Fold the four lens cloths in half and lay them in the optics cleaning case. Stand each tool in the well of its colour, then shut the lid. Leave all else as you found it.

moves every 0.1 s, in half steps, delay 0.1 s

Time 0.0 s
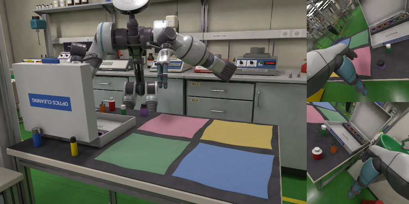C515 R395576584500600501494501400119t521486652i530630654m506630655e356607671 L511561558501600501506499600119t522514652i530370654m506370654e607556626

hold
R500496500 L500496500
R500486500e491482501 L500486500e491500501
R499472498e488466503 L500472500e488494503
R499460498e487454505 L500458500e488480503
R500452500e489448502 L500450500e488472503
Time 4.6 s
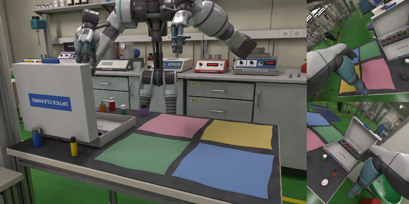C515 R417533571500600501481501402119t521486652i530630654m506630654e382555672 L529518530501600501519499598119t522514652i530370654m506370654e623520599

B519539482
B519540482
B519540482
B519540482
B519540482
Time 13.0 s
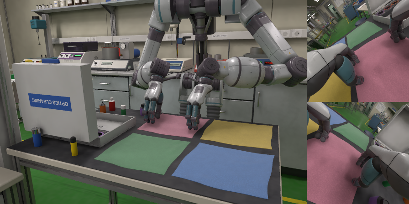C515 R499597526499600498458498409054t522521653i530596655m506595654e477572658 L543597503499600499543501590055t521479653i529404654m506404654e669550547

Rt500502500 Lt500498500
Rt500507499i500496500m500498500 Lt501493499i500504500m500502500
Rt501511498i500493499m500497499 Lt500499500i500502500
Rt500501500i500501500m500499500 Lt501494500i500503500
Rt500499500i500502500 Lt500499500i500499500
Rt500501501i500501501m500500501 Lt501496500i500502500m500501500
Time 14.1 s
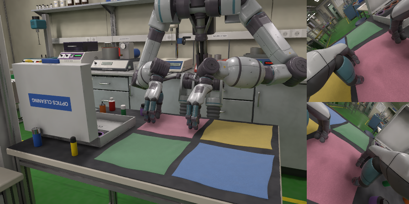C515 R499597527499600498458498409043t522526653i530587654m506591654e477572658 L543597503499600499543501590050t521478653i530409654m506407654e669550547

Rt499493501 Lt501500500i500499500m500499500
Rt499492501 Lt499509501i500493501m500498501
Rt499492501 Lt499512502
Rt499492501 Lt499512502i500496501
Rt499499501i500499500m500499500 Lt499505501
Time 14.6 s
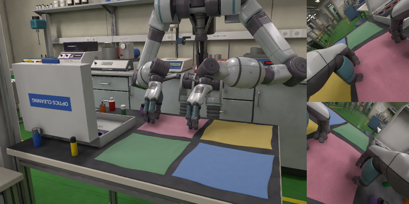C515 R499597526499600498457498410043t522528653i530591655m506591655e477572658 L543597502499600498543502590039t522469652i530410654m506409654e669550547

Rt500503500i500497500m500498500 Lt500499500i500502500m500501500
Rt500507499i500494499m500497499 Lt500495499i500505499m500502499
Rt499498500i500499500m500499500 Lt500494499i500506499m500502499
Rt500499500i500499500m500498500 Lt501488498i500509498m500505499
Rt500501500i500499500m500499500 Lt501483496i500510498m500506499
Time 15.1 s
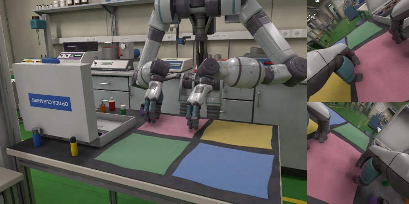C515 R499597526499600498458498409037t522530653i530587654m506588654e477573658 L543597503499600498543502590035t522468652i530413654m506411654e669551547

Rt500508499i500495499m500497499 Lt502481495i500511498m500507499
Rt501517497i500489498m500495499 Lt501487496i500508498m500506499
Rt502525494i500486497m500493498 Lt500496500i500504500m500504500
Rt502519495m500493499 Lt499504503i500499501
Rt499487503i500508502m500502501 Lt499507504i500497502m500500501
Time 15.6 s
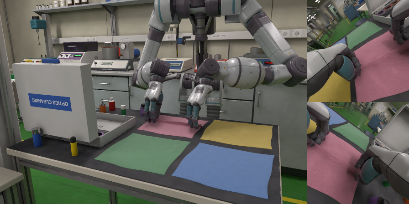C515 R499598526499600498458498409015t523545650i530577652m506583653e477573658 L543597502499600498543502590004t523448647i530427651m506420652e669551547

Lt499507503i500497502m500500501
Rt498484505i500507503m500502502 Lt499505502i500497501
Rt499491502i500501501 Lt499507502i500497501m500499501
Rt499493502 Lt499510502i500496501
Rt499492502i500499500 Lt499511502i500496501m500498501
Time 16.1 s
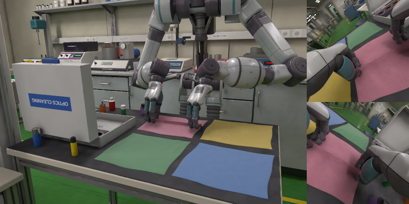C515 R499597526499600497458497410025t522538652i530583655m506583655e477572658 L543597502499600498543503590013t522454651i530423654m506420654e669551547

Lt499512502
Rt499491502 Lt499512502i500498500
Rt498490501 Lt499513502
Lt500513502
Rt499496501i500498500m500497500 Lt500504501m500501500
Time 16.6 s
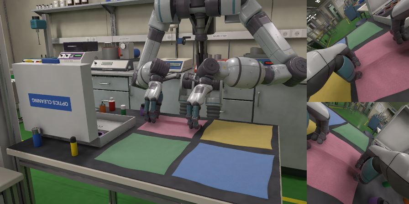C515 R499597526499600497457497410025t522537653i530582655m506582655e477572658 L543597502499600498543503590023t521462652i530418654m506418655e669550547

Lt500497500i500503499m500502499
Rt500501500i500496499m500498499 Lt501491498i500507498m500504498
Rt500506499i500493499m500497499 Lt501486497i500510498m500505499
Rt501509498i500492498m500496499 Lt502485496i500509498m500504499
Rt501513496i500491497m500495498 Lt502484495i500509498m500505499
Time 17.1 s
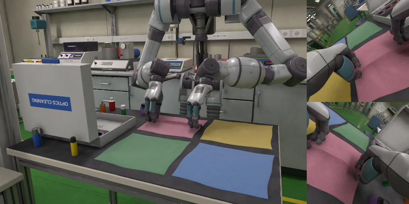C515 R499597526499600498457497410019t522539653i530577654m506579654e477573658 L543597503499600498543502590013t522456651i530425653m506422653e669551547

Rt501512497i500494498m500496499 Lt501491497m500505499
Rt500505499i500498500m500498500 Lt500496499i500504499
Rt500499501i500501501m500500501 Lt500499501i500502500m500501501
Rt500500501i500499500m500499500 Lt500500501
Rt500501500m500498500
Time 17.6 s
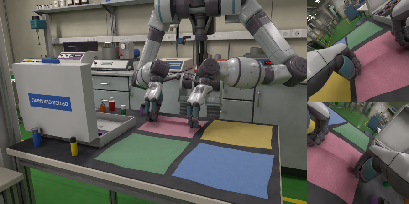C515 R499598526499600498458497409003t523549650i530570653m506574653e477572658 L543597502499600498543502590000t523448649i530429652m506427652e669551547

Rt500504499i500497499m500497499 Lt500499500i500503500m500502500
Rt500508497i500494498m500496499 Lt500496499i500504499
Rt501511496i500492498m500496499 Lt500493498i499506498m500503499
Rt501515494i500489496m500495498 Lt501486495i499511496m500505498
Rt502517494i499488496 Lt501485494i499512496m500506498
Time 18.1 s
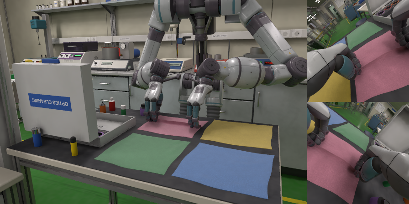C515 R499598526499600498458497409000t523550651i530569653m506571653e477572658 L543597502499600498543503590000t523448651i530429653m506428653e669551547

Rm500496499 Lt502484493i500513495
Rm500496499 Lt502483493i500514495m500505498
Rt502518493i500487495m500495498
Ri500486495m500495498
hold
Li499514495
R500502500t502519493
Rm501495498 Lt502482493
Lm501505498
Ri499485494
Rt502520492m500494498 Li500515494
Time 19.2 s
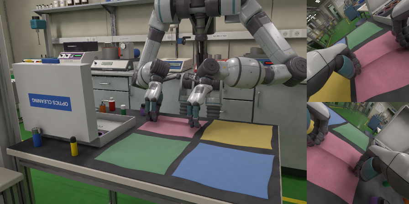C515 R499598526499600498458497410000t523550651i530569654m506569653e477572658 L543597502499600498543503590000t522448651i529430654m506431653e669551547

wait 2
Rt502520492
hold
R498498501 L500500500
R498494501 L500496500
R500488500 L499488498
R500482500 L499482498
R500478500 L500478500
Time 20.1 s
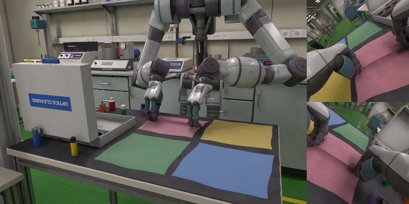C515 R499597526499600498458497410000t522550652i529569654m506568653e477572658 L543596502499600498543502590000t522448651i530430654m506432653e669550547

R500478500 L500478500
R500474500 L500474500e500490488
R499470498 L500470500e501490486
R497462495 L499464498498500501500e498492485
R497460495498500501500 L498460497e495494487
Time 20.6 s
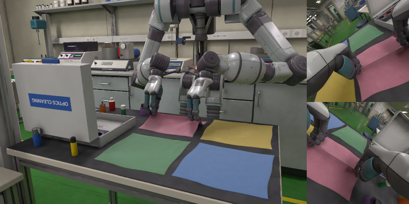C515 R499590526499600497458497410000t522550652i529569654m506568653e476572655 L543590502499600498543503590000t522448651i530430654m506432653e669549544

R494452494 L495450496498500501500e493492483
R493448492 L495448496498500501500
R493448492498500501500e487496470 L495450496497500499500
R493446492e486494469 L493444492
R493446492498500501500e490494467 L494446494498500501500
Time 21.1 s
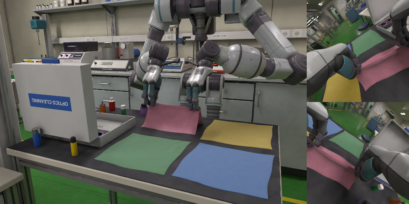C515 R497576524498600495458495410000t522550652i529569654m506568653e474572649 L542576501498600495543505590000t522448651i530430654m506432653e667547540

R493448492498500501500e492494467 L495448496498500501500
R495452491498500501500e492494467 L497452495498500501500
R495456491498500501500 L497454495498500501500
R493462492498500501500 L497462495498500501500
R494468494 L495470496
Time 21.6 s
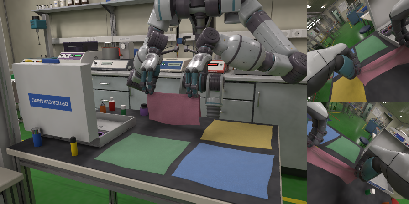C515 R495563522497600493458493410000t522550652i529569654m506568653e472570640 L540562500497600494542507590000t522448651i530430654m506432653e663545535

R496478498 L496478498
R498484497498500501500 L499486498
L500494500
L500498500498500501500
hold
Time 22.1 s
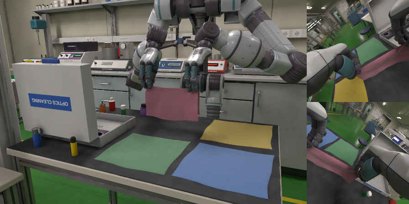C515 R494557521496600492458491410000t522550652i529569654m506568653e471569636 L540557499496600493542508590000t522448651i530430654m506432653e662544533

hold
hold
hold
hold
hold
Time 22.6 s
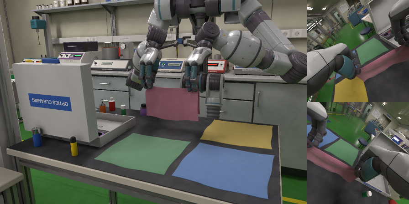C515 R494557521496600492458491410000t522550652i529569654m506568653e471569636 L539557499496600492542509590000t522448651i530430654m506432653e662544533

hold
hold
hold
hold
hold
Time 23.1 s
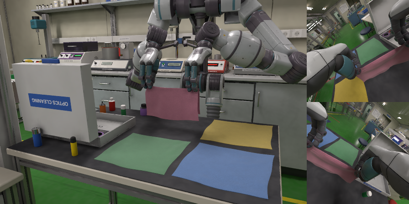C515 R494557521496600492458491410000t522550652i529569654m506568653e471569636 L540557499496600492542509590000t522448651i530430654m506432653e662544533

hold
hold
hold
R494496497 L496496498
R489492493 L489492493
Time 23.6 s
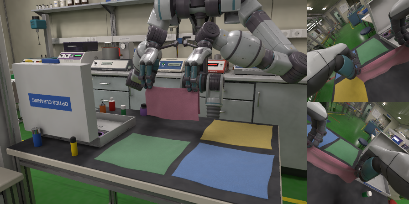C515 R494557521496600492458491410000t522550652i529569654m506568653e471569637 L540557499496600492542509590000t522448651i530430654m506432653e662544533

R480488486 L480488486502500499500
R471484482502500499500 L471484482
R462480478 L464480479502500499500
R459480478502500499500 L460480480502500499500
R457480479502500499500 L457480479
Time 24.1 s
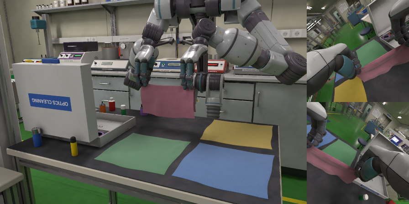C515 R488554517497600493458492410000t522550652i529569654m506568653e468567632 L534553495496600493543507590000t522448651i530430654m506432653e654544529

R454480481502500499500 L455480483502500499500
R454484485502500499500 L455486487e445494474
R454490493502500499500 L454490493502500499500
R453496500502500499500 L452496501502500499500
R447496506502500499500 L449496507502500499500
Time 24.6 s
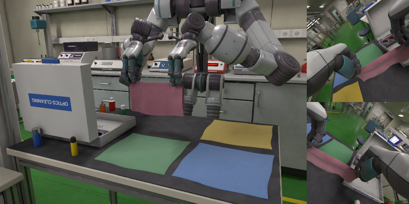C515 R476550513498600495458495410000t522550652i529569654m506568653e463564628 L522549491498600495542505590000t522447651i530430654m506432653e639544523

R438500513 L440498512502500499500
R430502518502502499500 L430500518
R421500524503502498500 L423500523502500499500
R418498526 L418500526502500499500e416498496
R416500527503500501500 L416500527502500499500
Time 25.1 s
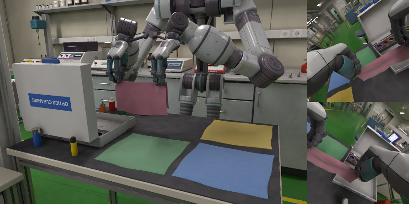C515 R459549516499600497457497410000t522550652i529569654m506568653e455560634 L505549495499600497542503591000t522447651i530430654m506432653e620546522

R417502528503500501500 L417498528502500499500
R421500528502500499500 L421500531
R424500529502500499500 L425500530502502499500e434478490
R432500526 L435498527e451456468
R442500523 L443498522e460448461
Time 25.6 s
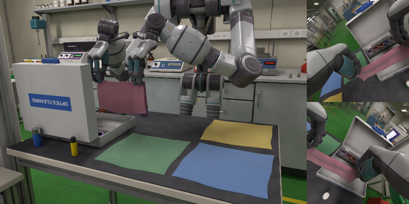C515 R437549524500600500457500410000t522550652i529569654m506568653e446555644 L483549503500600500543500590000t522447651i530430654m506432653e598544521

R450504522 L451504520e463468480
R455506522 L456506519e462488499
R457510521 L455510522501500502500e462498511
R458514520 L458514523
R462514518 L463516520
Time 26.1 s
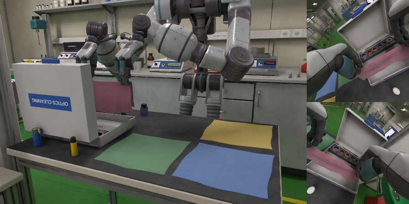C515 R424551530500600500457500410000t522550652i529569654m506568653e443553652 L469550508500600500543500590000t522447651i530430654m506432653e587536518

R467516515 L470516516
R476512510 L478514510
R485508506 L485508506
R495504503
hold
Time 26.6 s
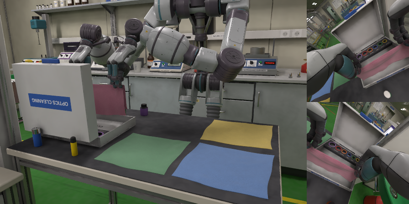C515 R416554534500600500457499410000t522550652i529569654m506568653e442551657 L461554512500600500543500590000t522447651i530430654m506432653e580537521

R500500500
hold
R500500500502500499500
hold
hold
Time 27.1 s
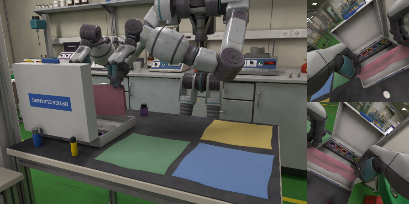C515 R416554534500600500457500410000t522550652i529569654m506568653e442551657 L461554512500600500543500590000t522447651i530430654m506432653e580537521

hold
L500500500
hold
hold
hold
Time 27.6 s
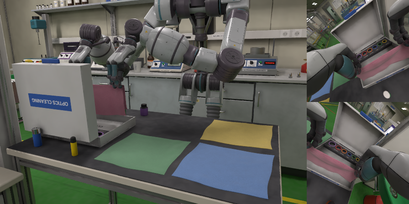C515 R416554534500600500457500410000t522550652i529569654m506568653e442551657 L461554512500600500543500590000t522447651i530430654m506432653e580537521

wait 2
R500502500
R501506502 L500506500
R501514502 L501514502
R500524504 L502524503
R501530506 L501530506
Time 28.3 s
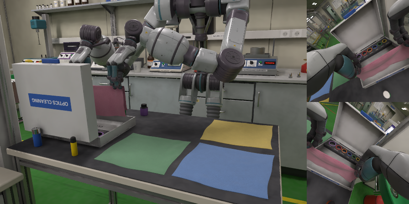C515 R416556534500600500457500410000t522550652i529569654m506568653e442552658 L461555513500600500543500590000t522447651i530430654m506432653e581538521

R502532503 L503534505
R501532502 L502532503e509508504
R499528498 L498526497
R495522491 L497522490
R494520485 L494522485
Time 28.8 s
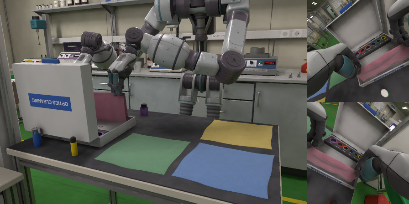C515 R416564535500600500457500410000t522550652i529569654m506568653e445554661 L461563513500600500543500590000t522447651i530430654m506432653e583540523

R491520480 L491520480
R488518477 L488518477
R488518477 L490520476
R490522478 L490520478
R491522480 L491520480
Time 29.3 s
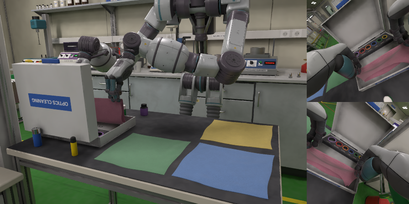C515 R414568530500600500457500410000t522550651i529569654m506568653e446555657 L459568509500600500543500590000t522447651i530430654m506432653e582541523

R491520480 L491520480
R490522478 L491524480
R490522478 L490524478e498496497
R490522478 L490522478
R490520478 L490520478
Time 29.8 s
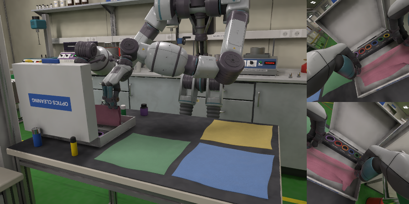C515 R411574524500600501457501410000t522550652i529569654m506568653e446555652 L457574503500600500543500590000t522447651i530430654m506432653e581541524

R490522478 L491522480
R490520478 L491520477
R491520477 L490520478
R490520478 L488520477
R490520478 L491520477
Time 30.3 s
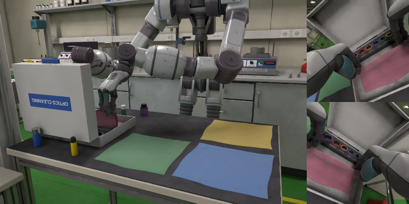C515 R408580519500600501457501410000t522550652i529569654m506568653e447556647 L454580497500600500543500590000t522447651i530430654m506432653e580540524

R490518478 L491518477
R491516477 L491518480
R491516480 L489516481
R492514482 L492514482
R493512483 L493512483
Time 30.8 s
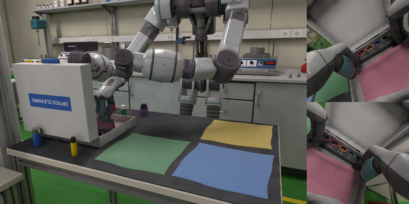C515 R405586512500600501457501410000t522550652i529569654m506568653e448556642 L451585491500600500543500590000t522447651i530430654m506432653e577539524

R491510485 L493510483e492492495
R491508485 L493510483
R492508482 L492508482
R494508482 L493508483
R495506487 L494504485
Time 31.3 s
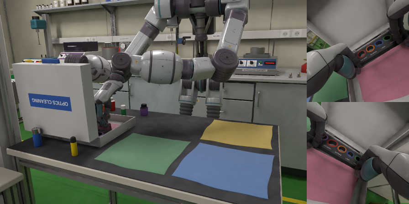C515 R403588508500600500457500410000t522550652i529569654m506568653e448555637 L449588486500600500543500590000t522447651i530430654m506432653e575538524

R495504491 L497504490
R497504495 L497502495
hold
hold
hold
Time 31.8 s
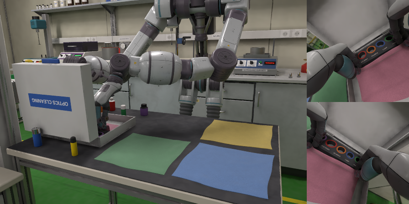C515 R402590505500600500457500410000t522550652i529569654m506568653e448555635 L447589484500600500543500590000t522447651i530430654m506432653e574537524

hold
Rt502518493i501486495m500495498 Lt502484494i499513495
Rt501509497i501492497m500498499 Lt501493498i499508498m500501500
Rt499496501i501502500m500504501 Lt500506501i499499500m500496501
Rt499492502i500505501m500506502 Lt500510502i500496501m500495502
Rt499491502i500505501m500507502 Lt500511502m500495501
Rt499494501m500503501 Lt500506502
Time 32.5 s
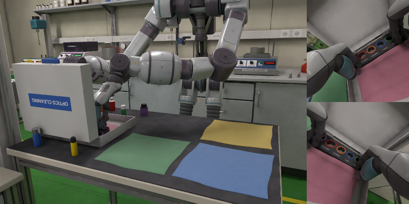C515 R402590505500600500457500410003t522547652i530570654m506571654e448555635 L447589484500600500543500590003t522452652i530429654m506429654e574537524

R499500498t500497500i500506501m500504500 Lt500504500i500496500m500497500
Rt500498500i500508501m500504500 Li500495500m500497500
Rt500498500i500508501 Lt500502500i500495500
Ri500508501 Li500495501
Rt500497500i500507501m500502500 Lt500503500i500492501m500497500
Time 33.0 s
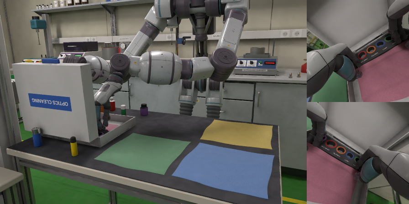C515 R402589505500600500457500410016t521540653i530576654m506577654e448555635 L447589484500600500543500590015t522460653i530425654m506424654e574537524

R500502500t500497500i500507501m500502500 L499500498t500503500
Li500491501
hold
R499502498t500497500i500505500m500503500 Lt500503500i499493501m500497500
R500500500 L500500500
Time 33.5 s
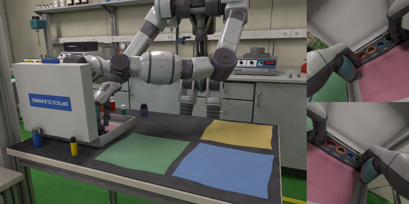C515 R402589505500600500457500410023t521537653i530582655m506579655e448555635 L447589484500600500543500590023t521463653i530418654m506421654e574537524

R500498500t500497500m500503500 L500498500t500504500i500493501m500496500
Rt500497500i500504500m500503500 L500498500t500503500
R501496502i500501500 L501498502
R504496507i500498500 L504498507i500503499
R505498513i500496500 L507498512t500501500i500505499
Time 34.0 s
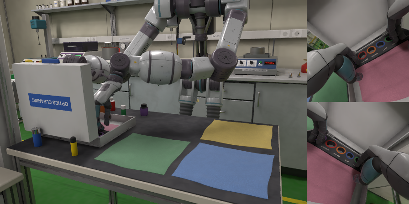C515 R402589505500600500457500410032t521533653i530588655m506583655e447555635 L447588484500600500543500590033t521467653i530411655m506416654e574537524

R508500518 L507498517
R509500520 L508500518
R508500518 L509500520
R509500515 L508502518
R507500512 L505500513
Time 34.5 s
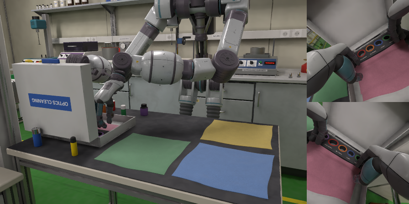C515 R404588510500600500457500410032t521532653i530584655m506584655e448556640 L450588488500600500543500590032t521468653i530415654m506416654e576539525

R502500508 L504500507
hold
hold
hold
hold
R501504502 L499504503
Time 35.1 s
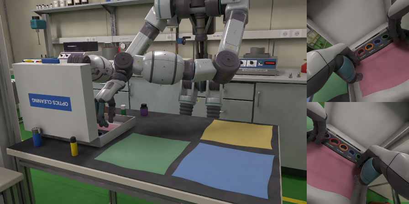C515 R405588512500600500457500410032t521532653i530584655m506584655e448556642 L451588490500600500543500590032t521468653i530415654m506416654e577540525

R502510503 L500510504
R502518503 L502518503e503502501
R502520503 L502520503e504502500
R502520503 L502520503
R502518503 L502520503
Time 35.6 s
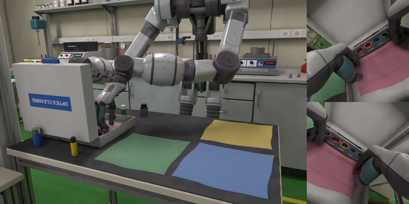C515 R405592513500600500457500410032t521532653i530584655m506584655e449557643 L451591491500600500543500590032t521468653i530415654m506416654e578541525

R502516503 L501514502
R501520502 L501514502
R500520500 L500512500m500498500
R499516498 L498508497m500498501
Rm500506502 L498504497
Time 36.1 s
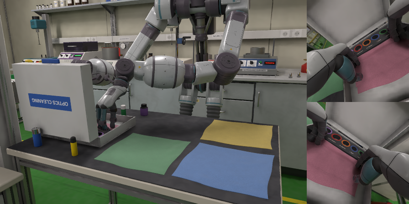C515 R406595514499600500457499410029t521532653i530584655m506580653e450558644 L452595492500600500543500590031t521468653i530415654m506418654e578542527

Rm500507502 Lm499496501
Rm500508502 Lm499496501
Rm500509502 Lm499496501
Rm500510502 L498504497t501500500m500495501
R499504498 L499502498
R500502500m500511503 L500502500m500495501
R500502500 L501502502m500495501
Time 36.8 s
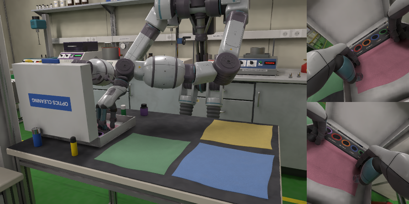C515 R406595514499600500457499410030t521532653i530584655m506581654e450558645 L451595492500600500543501590031t521468653i530415654m506417654e578542527

R501502502m500510502 L502502503
R503502505 L503502505
R504502507 L502502508t500501501m500498501
R504500507m500505501 L503502510
R505500509m500502501 L504502511t500498500i500501500m500501500
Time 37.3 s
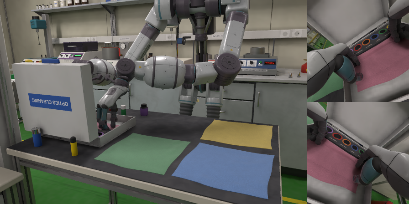C515 R407595516500600500457500410035t521532653i530584655m506590656e451559646 L452595494500600500543500590033t522468653i530415654m506412655e579543527

R506500510m500498500 L506502510t500494499i500504500m500504499
R506502510m500494499 L506502510t500496499i500503500
R503502510m500493498 L505502509
R503500510 L503502505
L502502503t500501500
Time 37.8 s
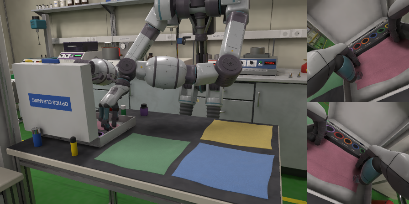C515 R408595518500600500457500410032t521532653i530584655m506585655e451559649 L454595496500600500543500590025t522463653i530419654m506416654e581544528

R502500503 L502502503t500502500i500499500
hold
hold
hold
hold
R500494500t501499500i500501500m500501500 L500492500t500501500
